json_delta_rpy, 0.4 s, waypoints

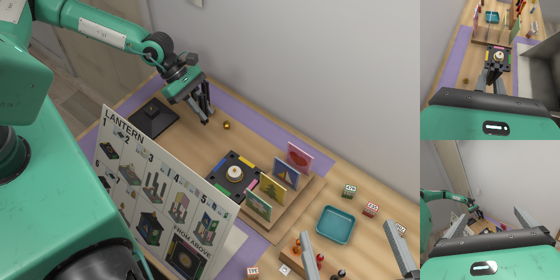R 394 -329 472, 47 88 -7, 88 -47 1, 110. L 471 168 158, 18 -71 -68, -97 -25 0, 15. Camera 145 -396 1035, 28 47 -84, 82 -57 -5

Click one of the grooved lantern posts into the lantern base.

{"right": {"position": {"x": -0.1, "y": -0.6, "z": -0.1}, "rotation": {"roll": 0.0, "pitch": -0.1, "yaw": 0.0}}, "left": {"position": {"x": 28.8, "y": -153.7, "z": -25.8}, "rotation": {"roll": 0.0, "pitch": 0.2, "yaw": 0.9}, "grip": 0.00}}
